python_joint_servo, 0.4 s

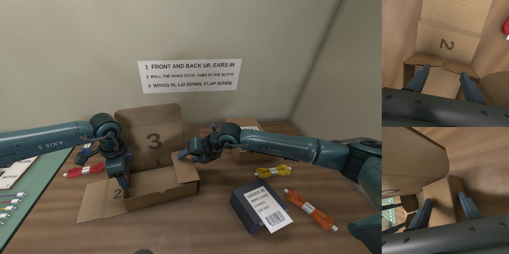R joints 60 49 -76 106 -116 46 -116, 516 -117 81, 43 49 -76, 1 -84 -54, 56. L joints 88 28 -101 90 -93 77 -26, 489 105 81, 2 0 -100, 100 2 2, 63. Torso joints 393. Base. Camera 111 -22 536, 78 -20 -60, -25 -97 0
right.servo_j([1.043, 0.862, -1.319, 1.845, -2.019, 0.803, -2.030])
right.gripper.move(0.056)
left.servo_j([1.533, 0.483, -1.771, 1.565, -1.617, 1.342, -0.459])
left.gripper.move(0.063)
torso.move(0.393)
base.move(0.000, 0.000, 0.000)

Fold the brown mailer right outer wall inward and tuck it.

right.servo_j([1.093, 0.719, -1.405, 1.817, -2.281, 1.046, -1.895])
right.gripper.move(0.036)
left.servo_j([1.512, 0.478, -1.781, 1.547, -1.619, 1.329, -0.473])
left.gripper.move(0.064)
torso.move(0.392)
